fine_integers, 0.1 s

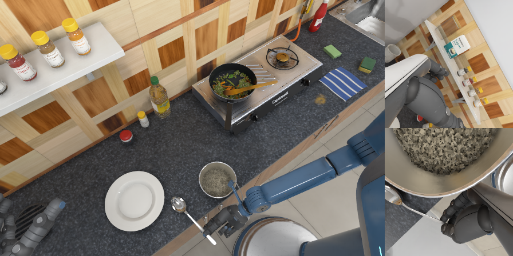R 491 -31 -13, 68 72 -16, 2 -24 -97, 0, tips 22 55 176, 34 73 178, 9 76 177, -14 57 93, -31 56 83. L 829 68 676, 2 -100 1, -98 -2 19, 136, tips 21 15 175, 30 -148 177, 6 -149 178, -18 -150 173, -40 -147 146. Camera 471 118 1123, 13 -50 -86, -98 -17 -5
49080,-3124,-1324,-17134,5048,-6883,0,2160,5501,17620,3398,7312,17816,892,7569,17722,-1408,5716,9268,-3053,5571,8349,82898,6840,67573,13004,-10534,10819,13630,2133,1544,17530,2993,-14844,17698,564,-14897,17792,-1781,-14993,17260,-3987,-14703,14586

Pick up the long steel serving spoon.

49088,-3128,-394,-17133,5049,-6885,0,2456,8193,16574,2989,6035,17233,785,6397,17147,-1408,5714,8861,-2942,5656,7945,82876,6849,67586,13006,-10539,10814,13630,2130,1542,17530,2995,-14844,17698,564,-14897,17792,-1782,-14993,17261,-3987,-14702,14586
